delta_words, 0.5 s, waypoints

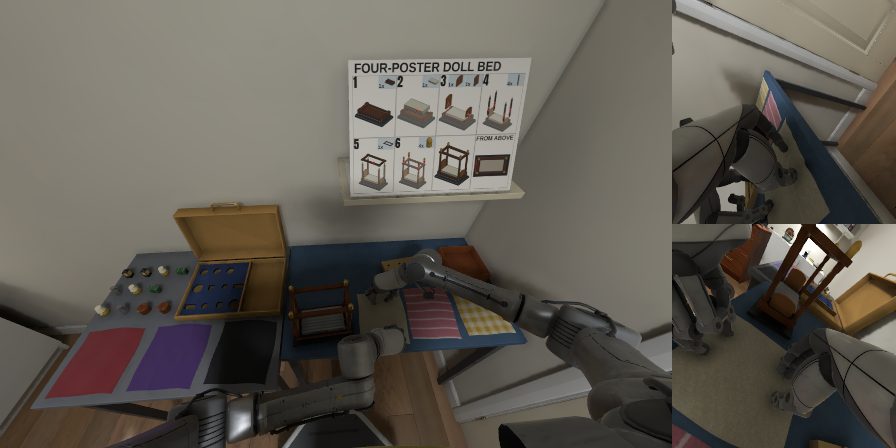R 159 769 384, -3 100 0, -100 -3 -2, 28, tips 15 29 134, 26 73 135, 7 73 135, -11 43 71. L 159 770 264, 3 82 57, -100 4 -1, 15, tips 15 -28 134, 17 -72 135, 7 -47 80, -10 -44 71. Base. Head -4 45. Camera 785, 0 71 71, 100 0 0

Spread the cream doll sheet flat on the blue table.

R down 3 tipaway 0 close 28t502519496i499490498m499489497r500500497 L left 1 down 4 tipaway 0 close 15t502480495i502518495m500500495r500500496 B500500500
